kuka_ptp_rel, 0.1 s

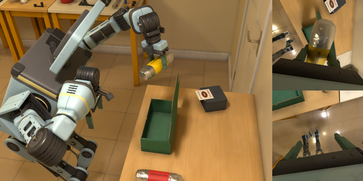R joints 149 47 -81 129 -57 100 -94, 341 -177 244, 0 0 -100, 0 -100 0, 110. L joints 153 20 -89 74 -72 99 -63, 565 86 340, 20 -8 -98, 84 -49 21, 57. Torso joints 333. Base. Camera 754 -1033 1132, -20 75 -63, 97 22 -5

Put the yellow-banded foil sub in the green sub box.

R: PTP_REL {A1 -0.63, A2 0.24, A3 -0.50, A4 -1.62, A5 -0.93, A6 -0.11, A7 0.86}
R: GRIP(70.0)
L: PTP_REL {A1 -0.77, A2 -0.25, A3 -0.44, A4 0.76, A5 -0.22, A6 -0.59, A7 2.22}
L: GRIP(55.2)
